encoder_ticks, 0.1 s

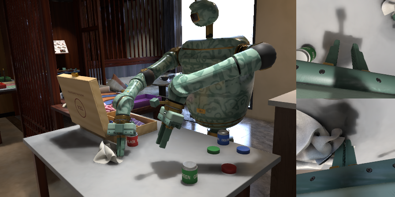R joints 82 -5 -92 30 -109 55 -21, 687 24 17, 35 32 -88, -65 76 2, 2. L joints 106 38 -114 85 -110 59 -167, 630 213 101, 36 -14 -92, -38 -93 -1, 27. Torso joints 289. Base. Camera 1170 835 437, -61 -77 -21, -78 63 -5
2986,1988,1004,2386,811,2673,1813,2,3254,2479,748,3016,794,2715,146,27,289,0,0,2048

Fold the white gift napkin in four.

2984,1980,1007,2370,814,2672,1804,7,3254,2479,748,3015,794,2715,145,27,289,0,0,2048
